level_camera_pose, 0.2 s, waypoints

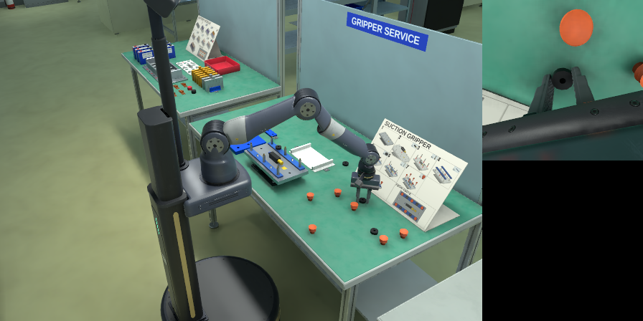R 452 1126 1413, 0 100 0, -96 0 29, 29. Base. Camera 1140, -3 54 84, 100 5 0
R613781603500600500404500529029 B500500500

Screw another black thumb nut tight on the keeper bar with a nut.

R612776605500600500403500525000
